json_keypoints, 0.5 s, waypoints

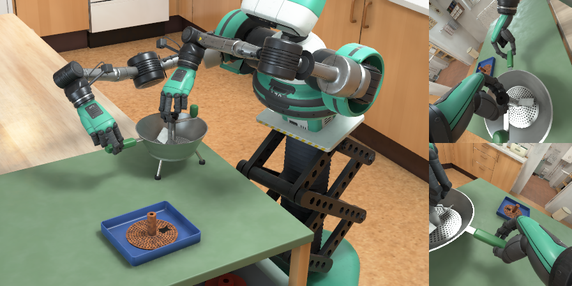R 599 -193 117, -26 5 -96, 17 99 1, 19, tips 15 29 124, 24 62 126, 7 63 125, -10 43 56, -22 42 51. L 412 -161 157, -1 1 -100, -96 -28 1, 23, tips 15 -28 124, 24 -67 126, 6 -65 124, -10 -40 63, -21 -39 57. Base. Camera 1641 1142 1034, -65 -60 -47, -69 72 3
{"right": {"points": [630.3, -198.6, 232.8, 595.7, -211.6, 117.0, 602.2, -173.5, 117.2], "thumb": [14.7, 28.7, 124.2], "index": [24.4, 62.1, 126.2], "middle": [6.7, 62.7, 125.4], "ring": [-9.8, 43.0, 56.0], "little": [-22.0, 41.9, 50.6]}, "left": {"points": [413.2, -162.3, 276.9, 391.6, -167.4, 157.1, 432.5, -155.4, 156.8], "thumb": [15.1, -28.4, 124.0], "index": [24.3, -67.4, 126.0], "middle": [5.6, -64.7, 124.4], "ring": [-9.7, -40.0, 63.1], "little": [-20.8, -39.0, 56.7]}, "base": [0.0, 0.0, 0.000]}

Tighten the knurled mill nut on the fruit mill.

{"right": {"points": [630.3, -198.1, 233.0, 596.9, -204.0, 117.2, 600.9, -180.5, 117.3], "thumb": [17.6, 49.7, 117.2], "index": [22.2, 49.7, 122.1], "middle": [5.7, 55.6, 123.4], "ring": [-10.0, 42.4, 55.8], "little": [-21.7, 41.9, 50.5]}, "left": {"points": [414.1, -162.2, 276.3, 402.2, -154.4, 156.4, 423.6, -168.7, 156.2], "thumb": [16.9, -57.6, 113.0], "index": [21.2, -47.1, 119.1], "middle": [5.8, -52.1, 119.4], "ring": [-9.7, -40.0, 59.5], "little": [-20.8, -39.5, 53.9]}}
